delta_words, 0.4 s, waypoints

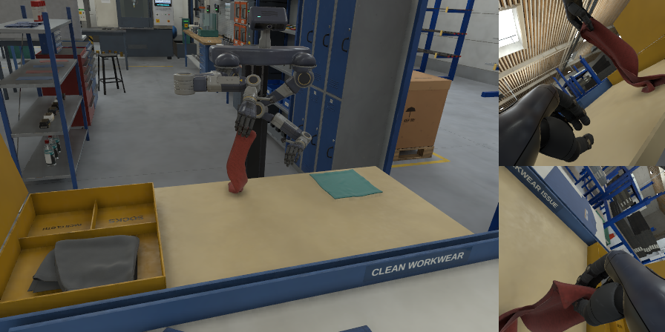R 4 520 1478, -24 95 -19, 9 -17 -98, 2, tips 15 40 122, 21 56 124, 4 58 125, -13 54 122, -28 56 109. L 221 733 1672, -29 67 -69, 26 75 61, 12, tips 15 -33 124, 21 -60 125, 4 -60 125, -13 -61 122, -28 -63 109. Base. Camera 809, 2 41 91, 100 -4 0

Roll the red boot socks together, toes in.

R right 10 down 13 near 9 ccw 2 close 2t500503499i500498499m500500500r500500500 L right 0 close 1t500500500i500500500m500500499r500501500l501500499 B500500500
